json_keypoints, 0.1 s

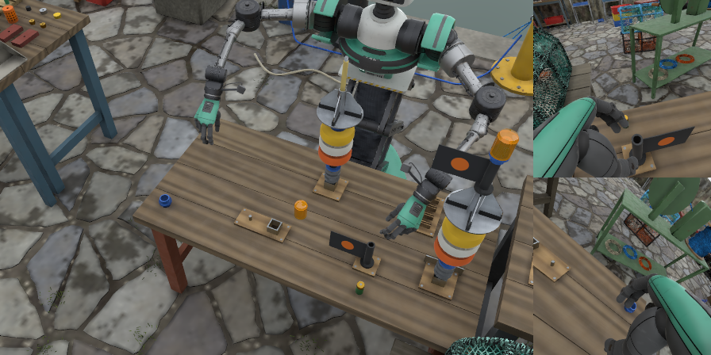R 612 -420 251, 0 0 -100, 100 9 0, 54, tips 15 12 125, 24 81 125, 6 82 126, -10 40 66, -22 39 59. L 696 266 206, 5 -49 -87, -99 -11 0, 44, tips 15 -18 125, 24 -76 125, 6 -76 125, -10 -40 66, -21 -39 59. Base. Camera 1692 352 1523, -58 -30 -76, -44 90 -2
{"right": {"points": [612.2, -420.9, 371.2, 575.6, -423.8, 251.2, 649.0, -416.9, 251.3], "thumb": [14.6, 12.3, 124.7], "index": [24.0, 80.6, 125.5], "middle": [5.9, 81.5, 125.6], "ring": [-10.0, 40.2, 65.9], "little": [-21.7, 39.4, 59.4]}, "left": {"points": [690.2, 324.9, 310.9, 664.4, 263.0, 206.4, 727.7, 269.7, 206.2], "thumb": [14.6, -17.8, 124.7], "index": [23.9, -76.5, 125.4], "middle": [5.9, -76.4, 125.5], "ring": [-9.7, -40.4, 65.9], "little": [-21.4, -39.4, 59.4]}, "base": [0.0, 0.0, 0.000]}

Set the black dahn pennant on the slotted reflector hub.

{"right": {"points": [612.1, -421.1, 371.2, 575.4, -423.9, 251.1, 649.0, -417.1, 251.2], "thumb": [14.6, 12.2, 124.7], "index": [24.0, 80.8, 125.5], "middle": [5.9, 81.6, 125.5], "ring": [-10.1, 40.0, 65.3], "little": [-21.1, 39.6, 58.5]}, "left": {"points": [699.4, 338.4, 278.9, 682.7, 267.2, 178.6, 744.8, 280.7, 178.8], "thumb": [14.8, -18.1, 124.7], "index": [23.8, -75.9, 125.4], "middle": [5.9, -76.0, 125.4], "ring": [-9.7, -40.2, 66.1], "little": [-21.0, -39.6, 59.4]}, "base": [-0.2, -0.1, 0.000]}
